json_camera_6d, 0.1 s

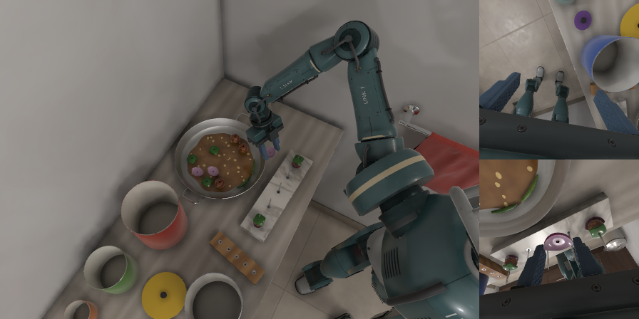R 102 -26 1081, 27 69 68, 76 -58 30, 41. L 22 422 661, 0 46 89, -42 -81 41, 110. Base. Camera 1083, 1 -46 -89
{"right": {"position": [0.102, -0.026, 1.081], "rotation": [-0.598, -0.432, 0.674, 0.756, -0.583, 0.297], "gripper": 0.041}, "left": {"position": [0.022, 0.422, 0.661], "rotation": [-0.906, 0.374, -0.197, -0.423, -0.806, 0.414], "gripper": 0.110}, "base": [0.000, 0.000, 0.000]}

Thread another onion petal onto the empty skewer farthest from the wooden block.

{"right": {"position": [0.120, -0.018, 1.071], "rotation": [-0.692, -0.340, 0.636, 0.650, -0.676, 0.346], "gripper": 0.041}, "left": {"position": [0.022, 0.422, 0.661], "rotation": [-0.906, 0.374, -0.197, -0.423, -0.807, 0.413], "gripper": 0.110}, "base": [0.000, 0.000, 0.000]}
